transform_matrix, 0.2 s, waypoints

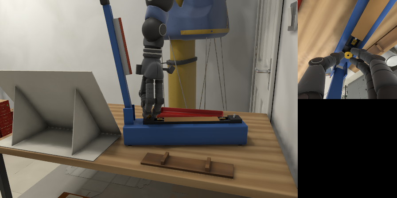R 253 -1003 111, -6 -11 -99, 82 -57 1, 15, tips 0 -20 176, 15 18 177, -15 17 178. Base. Camera 694 -1597 356, -57 78 -27, 81 58 -4
matrix: 0.564 0.824 -0.065 0.253 0.816 -0.567 -0.109 -1.003 -0.127 0.009 -0.992 0.111; gripper: 0.015; thumb: 0.000 -0.020 0.176; index: 0.015 0.018 0.177; middle: -0.015 0.017 0.178
base: 0.000 0.000 0.000

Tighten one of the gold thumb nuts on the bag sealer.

matrix: 0.831 0.547 -0.103 0.255 0.541 -0.837 -0.076 -1.004 -0.128 0.007 -0.992 0.111; gripper: 0.000; thumb: 0.000 -0.011 0.173; index: 0.015 0.012 0.175; middle: -0.015 0.009 0.175
